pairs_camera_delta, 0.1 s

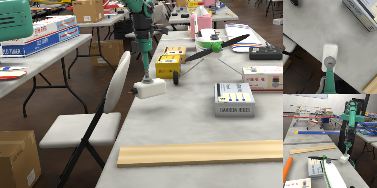R 23 -35 1278, 8 94 32, 61 21 -77, 0. Camera 472, -7 -95 -32

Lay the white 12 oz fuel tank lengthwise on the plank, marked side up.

position x=+16 y=+8 z=-26 rotation rx=+0.1 ry=+1.0 rz=+0.2
